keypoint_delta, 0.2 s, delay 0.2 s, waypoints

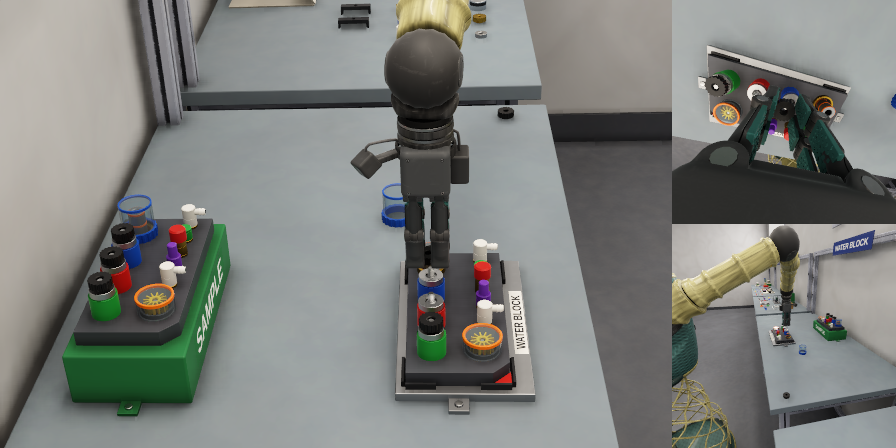R 72 706 1097, 1 100 0, 10 0 100, 24. Camera 1684, -3 52 85, 100 5 0

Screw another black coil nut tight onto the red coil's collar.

R501508461500500503497500492
